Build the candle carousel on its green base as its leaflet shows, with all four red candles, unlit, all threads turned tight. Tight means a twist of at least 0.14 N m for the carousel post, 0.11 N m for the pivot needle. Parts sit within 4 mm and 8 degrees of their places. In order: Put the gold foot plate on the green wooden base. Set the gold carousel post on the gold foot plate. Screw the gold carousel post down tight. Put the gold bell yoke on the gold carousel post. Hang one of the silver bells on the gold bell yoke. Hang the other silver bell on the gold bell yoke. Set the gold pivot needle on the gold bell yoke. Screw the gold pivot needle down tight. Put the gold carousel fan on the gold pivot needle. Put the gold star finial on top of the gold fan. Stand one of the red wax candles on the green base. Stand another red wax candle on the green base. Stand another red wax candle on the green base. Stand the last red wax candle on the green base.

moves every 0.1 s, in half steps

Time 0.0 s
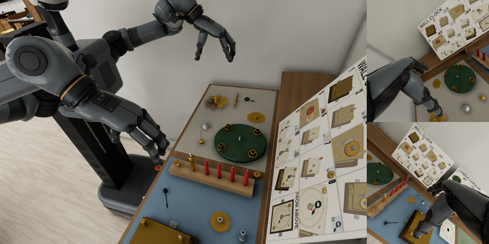C541 R463573320501600500596500471096t517487622i529606624m506607625r482607621e351545316 L513574415500600501404500529096t517513622i529394623m506393625r482393621e472564504

hold
Lm500502500
Lm500519499r501511501
Lm500544486r504542495
Li500501500m500555464r505563468
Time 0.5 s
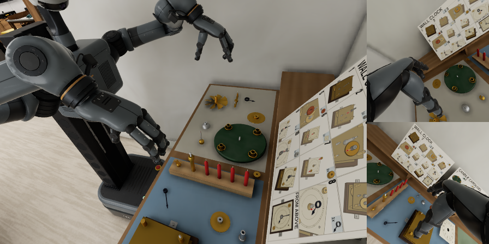C541 R463573320501600500596500471096t517487622i529606624m506607625r482607621e351545316 L514573415500600501404500529085t517513622i529394624m506428617r485423620e472564504

Lm500541458r504551450
Lm500518470r501523457
hold
Lm500501494r500501493
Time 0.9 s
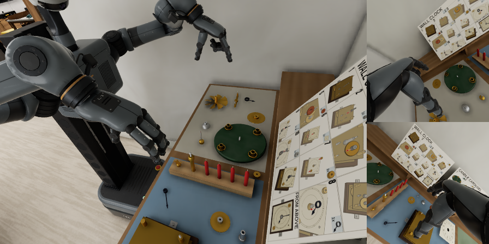C541 R463573320501600500596499471096t517487622i529606624m506607625r482607621e351545316 L514573415500600501404500529071t517513622i529395624m506456579r487461571e472564504

Li500501501m500500495r500499495
L514520503500496500500t500494502i499511502
L536554506500492500500t500489502i499516500
L551576507500490500500t500488501i499513498
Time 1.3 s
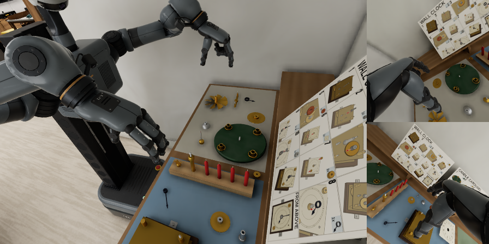C541 R463573320501600500596499471096t517487622i529606624m506607625r482607621e351545316 L519581416500600501403500525056t517505624i528409625m506456575r487460567e473567504

L554580509500490500500t500489499i499510492
L552578510500488500500t500490494i499511486
L552578510498488499500t500488487i499511487
L553578508498488499500t500488485i499510492
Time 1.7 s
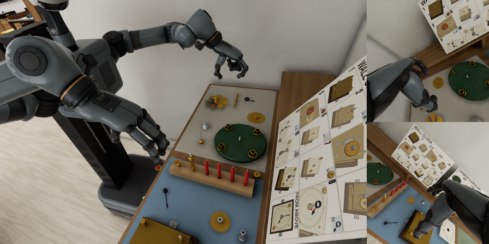C541 R463573320501600500596499471096t517487622i529606624m506607625r482607621e351545316 L530598418500600501401499517033t517489615i527423610m506456575r487460567e473574504

L553580508500488500500t500490490i500503498e499528493
L553580508498490499500t500492495i500504499e500526491
L553580508499490497500t500498501i499505499m500500499r500500499e500530488
L552578510499488497500t500498500i500502500m500500499r500501500e501532482
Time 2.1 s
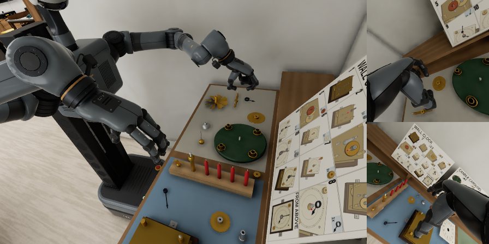C541 R463573320501600500596500471096t517487622i529606624m506607625r482607621e351544316 L542616420500600501400500508022t517481609i526429608m506456574r487460566e473581502

L550578509500488500500t500498499i500502499r500501500e501528478
L553578508500488500500t501492497i500506498m500500497r500500498e501526473
L553578508499488497500t500500499i500501500m500500501r500499500e500528470
L550578509499488497500t500501500i500497501e497530469
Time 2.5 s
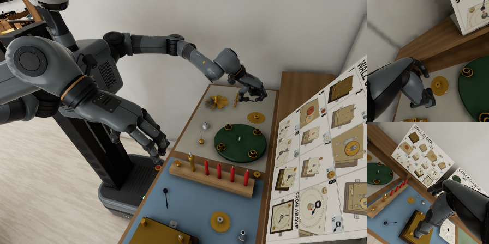C541 R463573320501600500596499471096t517487622i529606624m506607625r482607621e351545316 L554633422500600501400500499017t518477607i526432608m506456574r487460566e473587495

L546576507498490499500e498526462
L534566505498492499500r500500501
L519554503
L506534501
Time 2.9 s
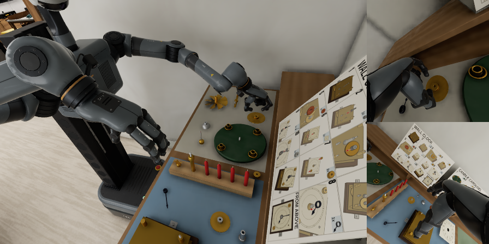C541 R463573320501600500596500471096t517487622i529606624m506607625r482607621e351545316 L560647423499600500400499495020t517479607i526428609m506456575r487459567e472592488

hold
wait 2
L500500500
hold
hold
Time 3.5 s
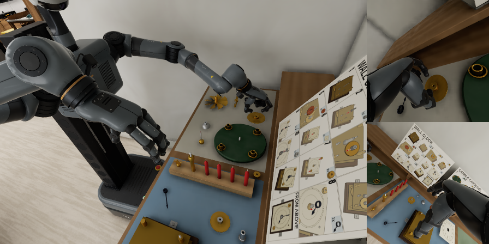C541 R463573320501600500596500471096t517487622i529606624m506607625r482607621e351545316 L560648423500600500400500495020t517479607i526428609m506456575r487459567e472593488

L500504500
L500522500
L502540501
L503540499
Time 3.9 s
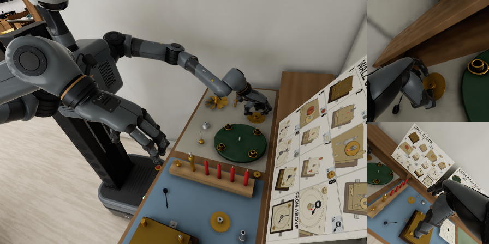C541 R463573320501600500596499471096t517487622i529606624m506607625r482607621e351545316 L560653423500600500400500495020t517479607i526428609m506456575r487459567e472595487

L500530500
L499514502
hold
hold
hold
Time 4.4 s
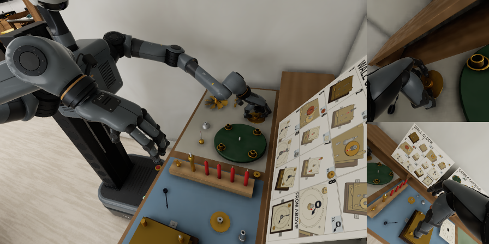C541 R463573320501600500596499471096t517487622i529606624m506607625r482607621e351545316 L560656423500600500400500495020t517479607i526428609m506456575r487459567e471597486

L501500498500498500500t500498500i500502500
L500500500500496500500t500495500i500504500
Li500504500
Li500505500
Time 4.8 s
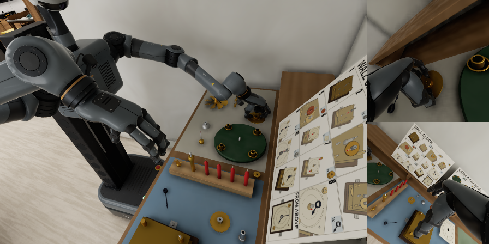C541 R463573320501600500596500471096t517487622i529606624m506607625r482607621e351545316 L560656423500600500400500493015t518475607i526432609m506456575r487459567e471597486

Li500504500
Lt500499500i500504500
Lt500498500i500499500
Lt500497500i500499500
Lt500501500i500501500
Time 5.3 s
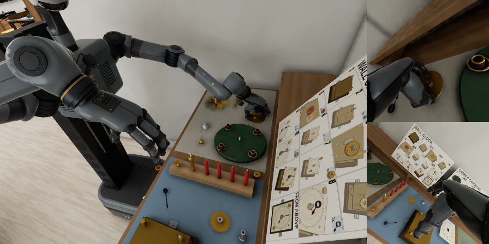C541 R463573320501600500596499471096t517487622i529606624m506607625r482607621e351545316 L560656423500600500400500493011t518472607i526434609m506456575r487459567e471597486

Lt500499499i500504499m500500499r500500499
Lt500497498i499506498m500500497r500500497
L500498500t500497499i500504499
L500494500m500500497r500500497
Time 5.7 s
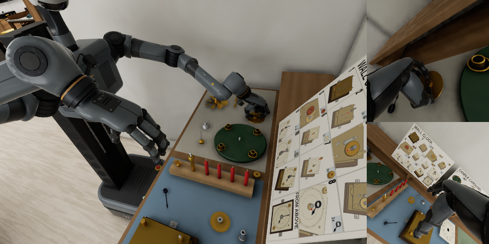C541 R463573320501600500596500471096t517487622i529606624m506607625r482607621e351545316 L560656423500600500400500493009t517472607i525437609m506456572r487459564e471597486

L500486500m500500497r500500497
L500478500t501497500i500504499m500500497r500500497
L500472500m500500497r500500497
L498468499t500498500m500500497r500499498
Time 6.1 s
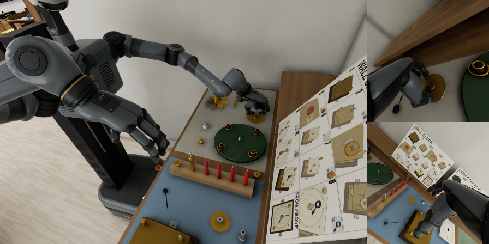C541 R463573320501600500596500471096t517487622i529606624m506607625r482607621e351545316 L560651423500600500400500493005t518470607i525441608m506456569r487459560e471595487

L500468500t500497499i500502499m500500497r500499498
L500478500t500497500i500503501m500500507r500501507
Lt500497501
Lt500497501i500503501
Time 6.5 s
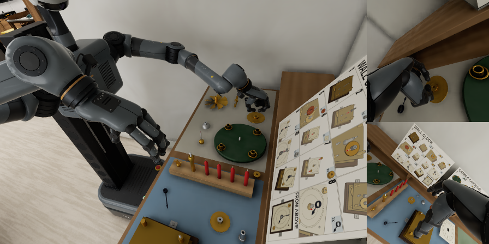C541 R463573320501600500596500471096t517487622i529606624m506607625r482607621e351545316 L560647423500600500400500493000t518466607i525443609m506456574r487460566e472594487

Lt499496501i499504501
Lt499496500i499505500
Lt500496500i500505500
Lt500496500
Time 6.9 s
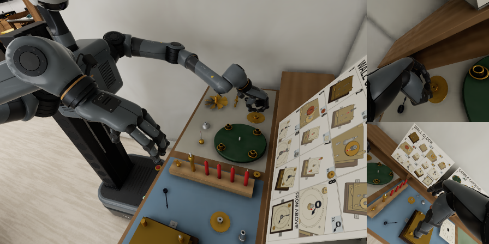C541 R463573320501600500596500471096t517487622i529606624m506607625r482607621e351545316 L560647423500600500400500493000t517462608i524449609m506456575r487460567e472594487

Lt500496500
Lt500500499
Lt501498498i500503498m500500498r500500498
Lm500500497r500500497
Lt501496499i500504498m500500497r500500497
Lt501498499i500502499m500500497r500500497
Lm500500497r500499498
